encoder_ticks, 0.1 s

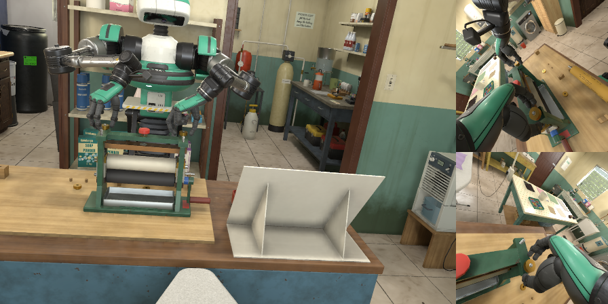R joints 80 30 -77 93 44 -105 96, 547 -128 277, 1 -1 -100, 74 -67 1, 37, tips 15 21 124, 24 73 125, 6 73 125, -10 40 66, -22 39 60. L joints 73 32 -59 68 100 -85 -60, 545 120 278, 0 0 -100, 1 100 0, 38, tips 15 -20 124, 24 -73 125, 6 -73 125, -10 -40 66, -21 -39 60. Torso joints 426. Base. Camera 1789 88 630, -94 14 -31, 11 99 12
2960,2385,1167,3102,2546,859,3142,37,15,21,124,24,73,125,6,73,125,-10,40,66,-22,39,60,2875,2413,1381,2817,3180,1083,1369,38,15,-20,124,24,-73,125,6,-73,125,-10,-40,66,-21,-39,60,426,0,0,2048

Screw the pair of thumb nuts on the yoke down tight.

2955,2452,1170,3169,2557,967,3003,37,15,21,124,24,73,125,6,72,125,-10,40,66,-21,39,60,2864,2479,1358,2931,3138,1190,1568,38,15,-20,124,24,-72,125,6,-73,125,-10,-40,65,-21,-39,60,425,0,0,2048
